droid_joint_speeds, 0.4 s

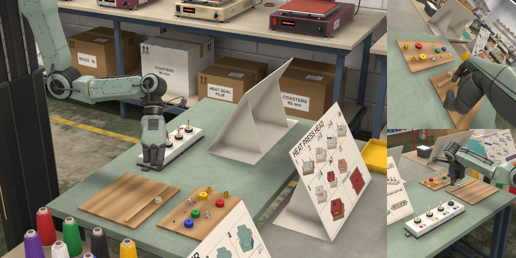R joints -14 6 96 -34 -88 68, 572 7 80, 0 1 -100, 55 -84 0, 14, tips 22 33 129, 23 80 131, 8 53 89, -13 48 79. Torso joints 836. Base. Camera 1587 -1248 988, -52 74 -43, 82 57 -2

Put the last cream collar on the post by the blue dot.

[0.18, 0.29, -0.47, -0.08, -0.16, 0.52, 0.88, 0.000, 0.000, 0.000, 0.000, 0.000, 0.000, 0.000, 0.000, 0.000, 0.000, 0.000, 0.000, 0.000, 0.000, 0.000, 0.000]
